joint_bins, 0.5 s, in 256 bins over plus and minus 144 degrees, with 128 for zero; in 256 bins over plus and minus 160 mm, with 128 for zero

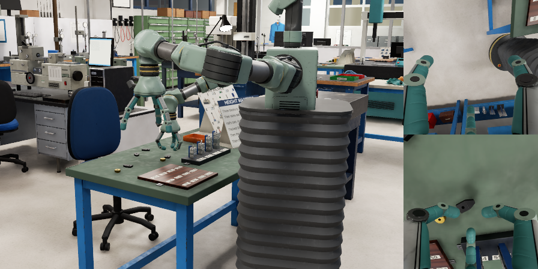R joints 80 37 -108 60 -106 76 -28, 590 -342 27, 0 0 -100, -87 -49 0, 44, tips 0 -30 132, 26 15 133, -26 15 133. L joints 113 71 -101 106 -122 121 -96, 424 419 304, 0 0 -100, 0 -100 0, 142, tips 0 82 147, 71 -41 147, -71 -41 147. Torso joints 435. Base. Camera -39 1744 582, 22 -95 -22, -97 -22 1

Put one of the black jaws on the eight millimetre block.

125 124 129 120 130 127 123 78 128 128 128 128 128 128 128 128 128 128 128 128 128 128 128 128 255 128 128 128 128 128 128 128 128 128 128 128 128 128
